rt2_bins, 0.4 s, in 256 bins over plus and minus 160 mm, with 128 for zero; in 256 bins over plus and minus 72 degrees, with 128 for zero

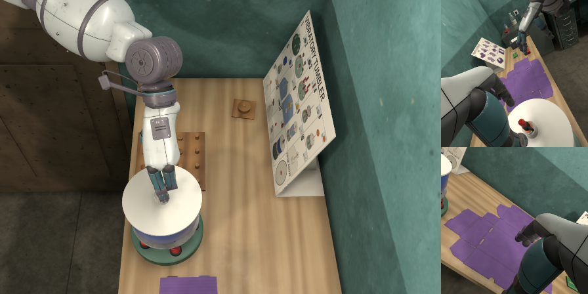R 563 -149 207, 0 -1 -100, 100 0 0, 119, tips 21 -14 152, 30 130 154, 6 130 154. L 699 214 273, -1 -7 -100, -15 99 -7, 38, tips 21 -19 153, 22 -100 155, 9 -55 93. Base. Camera 756 -258 1098, 7 55 -83, 100 -8 3

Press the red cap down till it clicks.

0 128 128 128 128 128 128 0 128 128 128 128 128 128 128 128 128 128 127 127 134 127 128 219 128 120 128 129 138 128 128 128 128 128 128 128
